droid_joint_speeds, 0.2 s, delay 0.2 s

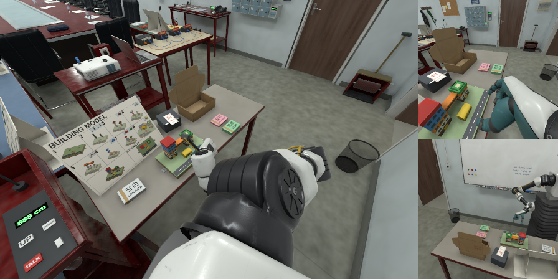R joints -44 47 130 -20 -86 154, 266 -466 153, 59 -18 -79, -24 -97 3, 40, tips 15 9 124, 15 85 126, 6 44 74, -10 40 66, -22 39 59. Torso joints 426. Base. Head -65 48. Camera 25 -74 729, 29 -60 -74, -90 -43 0

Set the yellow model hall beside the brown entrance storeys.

done
